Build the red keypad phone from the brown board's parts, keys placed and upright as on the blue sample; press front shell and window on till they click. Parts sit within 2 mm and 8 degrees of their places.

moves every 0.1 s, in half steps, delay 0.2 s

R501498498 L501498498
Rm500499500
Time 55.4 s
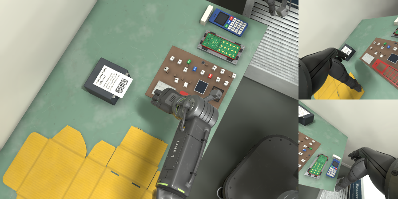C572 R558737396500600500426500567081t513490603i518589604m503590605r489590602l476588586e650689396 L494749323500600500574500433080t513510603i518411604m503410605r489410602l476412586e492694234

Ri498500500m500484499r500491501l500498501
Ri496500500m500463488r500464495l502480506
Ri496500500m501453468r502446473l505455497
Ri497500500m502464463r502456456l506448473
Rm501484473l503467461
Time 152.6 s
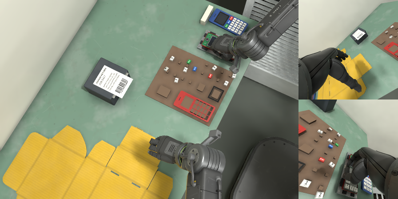C572 R536789380505600499422505562000t514529591i515548592m505537558r492534552l483534546e608711401 L493749291500600500588500453080t513510603i518411604m503410605r489410602l476412586e513695204

R534524525498490495500e541522506
R520522514e521520503
R509522504
R504518500
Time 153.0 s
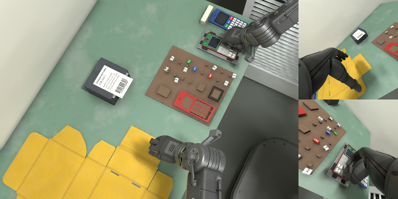C572 R545792386509600498416509554000t514529591i515548592m505537558r492534552l483534546e623714404 L493749291500600500588500453080t513510603i518411604m503410605r489410602l476412586e513694204

R503510499
R504506497
R502502496
R499502497
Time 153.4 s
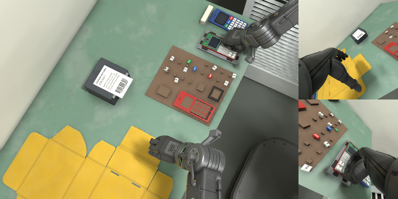C572 R546795387510599498416509554000t514529591i515548592m505537558r492534552l483534546e623716404 L493749291500600500588500453080t513510603i518411604m503410605r489410602l476412586e513694204

R497500496
R495500496
hold
hold
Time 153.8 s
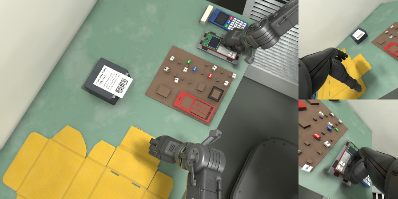C572 R545796386510599498416509554000t514529591i515548592m505537558r492534552l483534546e623717404 L493749291500600500588500453080t513510603i518411604m503410605r489410602l476412586e513694204

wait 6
Rt501501500i501498499
Rt500501500i500499500
Rt500499500i500501500
R500500500t500498500i499502500
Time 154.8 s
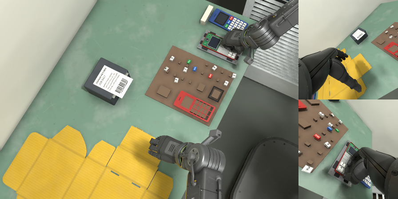C572 R545796386510599498416509554000t514529591i515548592m505537558r492534552l483534546e622717404 L493749291500600500588500453080t513510603i518411604m503410605r489410602l476412586e513694204

Rt500497500i499503500
Rt500497500i500503500
R501498498t500497500i500502500
hold
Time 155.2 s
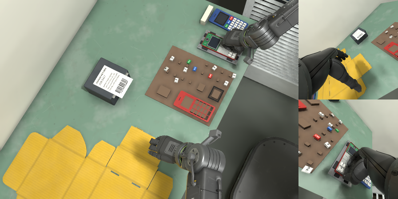C572 R545796386510599498416509554003t514528591i515549592m505537558r492534552l483534546e622717404 L493749291500600500588500453080t513510603i518411604m503410605r489410602l476412586e513694204

R501494498
R501488498t501501500i500501500m500500502r500500501l500500501
R500482496501502503500i500501499m500500503r500500502
R494476490502506505500m500500504
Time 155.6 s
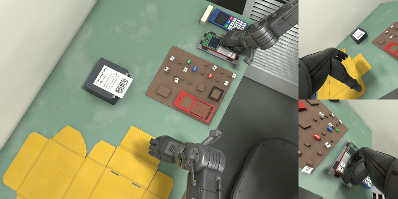C572 R545796386510599498416509554007t514525591i515551592m505537558r492534552l483534546e622717404 L493749291500600500588500453080t513510603i518411604m503410605r489410602l476412586e513694204

R482476478502512505500t500501500r500500502l500500501
R466476464503516508500r500500502l500500501
R453484449505520509500l500500501
R444494440506522512500l500500501e409506481
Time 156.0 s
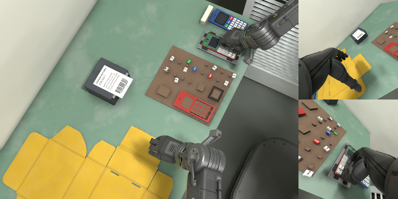C572 R543792385507600498418507557006t515526591i515552592m505536561r492534554l482534547e621716404 L493749291500600500588500453080t513510603i518411604m503410605r489410602l476412586e513694204

R446508441504522511500l500500501e411510477
R458518453502518510500
R473522469501512507500
R487520485
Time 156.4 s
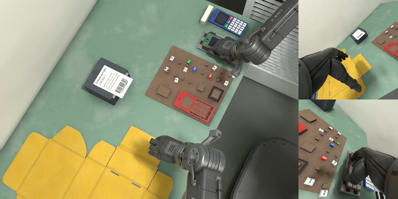C572 R534791375502600500426501567006t515527591i515552591m505537562r492534555l482534549e607717401 L493749291500600500588500453080t513510603i518411604m503410605r489410602l476412586e513694204

R496516494l500499501
hold
hold
hold
